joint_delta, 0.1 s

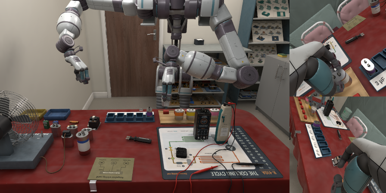R joints 59 103 -84 114 128 -34 -74, 374 -527 194, 1 -1 -100, 57 82 0, 10, tips 24 37 133, 26 80 136, 8 54 93. L joints 37 29 -77 137 -4 -110 83, 358 -21 138, 0 -1 -100, -99 -11 0, 25, tips 21 -35 153, 34 -80 155, 9 -81 154. Torso joints 554. Base. Camera 1438 65 600, -90 -18 -39, -19 98 -1

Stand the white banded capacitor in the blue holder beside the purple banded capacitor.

Rt500500500i500500500m500500499 L546511485497561595407485t505466488i497518494m499515494 B500500500
